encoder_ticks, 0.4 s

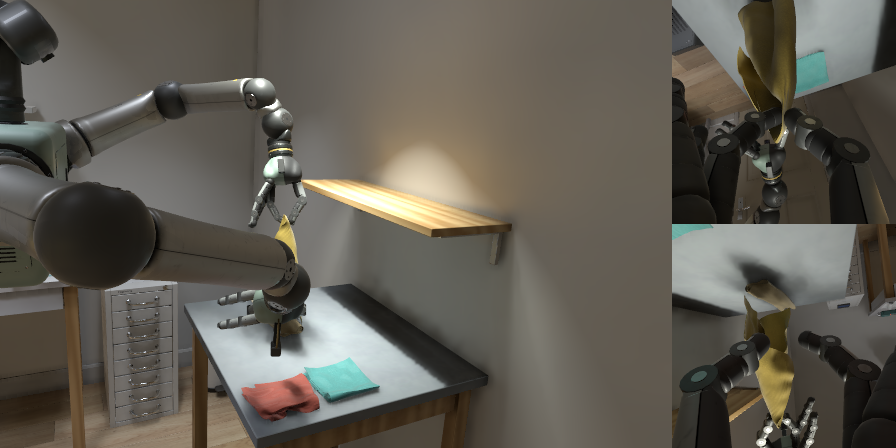R joints 106 71 -123 115 -23 26 -24, 512 -172 160, 19 80 -57, -97 23 1, 24, tips 0 -22 145, 23 101 131, 0 20 147, -23 103 129. L joints 118 21 -102 81 -70 35 -43, 597 15 314, 2 -37 -93, 93 -33 16, 0, tips 0 9 145, 23 -86 142, 0 -7 148, -23 -78 145. Torso joints 702. Base. Camera 227 -1034 560, 42 88 -22, 91 -41 7
3250,2856,647,3355,1792,2344,1778,24,0,-22,145,23,101,131,0,20,147,-23,103,129,3391,2290,885,2967,1255,2445,1556,0,0,9,145,23,-86,142,0,-7,148,-23,-78,145,702,0,0,2048

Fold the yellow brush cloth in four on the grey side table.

3250,2857,646,3356,1791,2343,1778,24,0,-22,145,23,103,128,0,20,146,-23,103,129,3407,2366,909,3034,1254,2469,1715,0,0,-18,129,23,-86,142,0,34,118,-23,-78,145,702,0,0,2048
